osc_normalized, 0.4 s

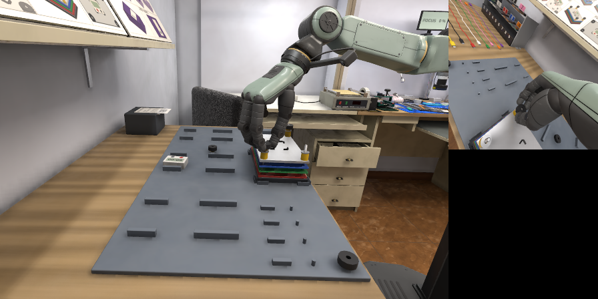R 559 184 103, 0 1 -100, 82 57 1, 16, tips 19 38 149, 31 74 150, 8 73 150, -14 52 67. Base. Camera 570 716 281, 14 -92 -36, -99 -16 3

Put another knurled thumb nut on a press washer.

[0.006, 0.004, 0.000, 0.004, -0.011, -0.671, 0.97, 0.009, 0.002, -0.001, 0.000, 0.000, 0.000, 0.000, 0.000, 0.000, 0.000, 0.000, 0.000, 0.000, 0.000, 0.000]
